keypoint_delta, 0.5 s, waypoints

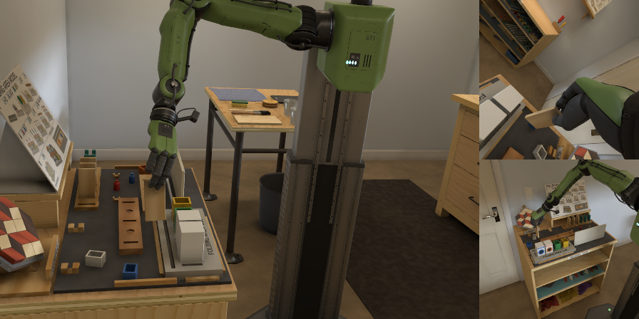R -156 477 1119, -26 96 -14, 28 -7 -96, 4, tips 15 37 124, 21 56 126, 4 56 125, -10 40 66. Base. Camera 701, 3 34 94, 100 -8 0

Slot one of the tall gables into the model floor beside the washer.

R600476468489495492486495501t501512496i500493497m499496498r500499500 B500500500
